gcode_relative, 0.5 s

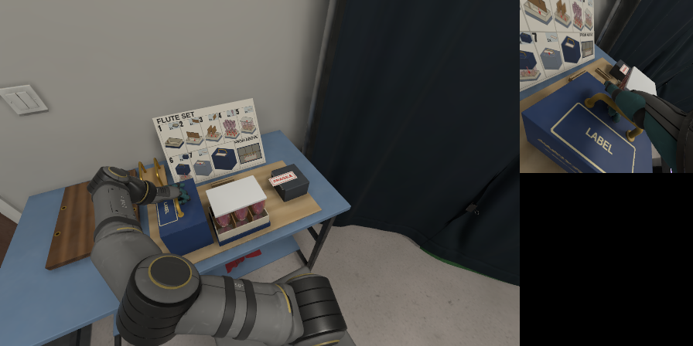R 490 200 969, 17 5 -98, -1 -100 -5, 0, tips 53 81 67, 19 51 77, 4 52 81. Base. Camera 13 125 1512, 64 -30 -71, -42 -91 0

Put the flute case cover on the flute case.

G91 G1 X0.0 Y1.2 Z-1.3
M100 (index) -0.1 -5.2 -8.2
M100 (middle) 0.0 -6.1 -9.1
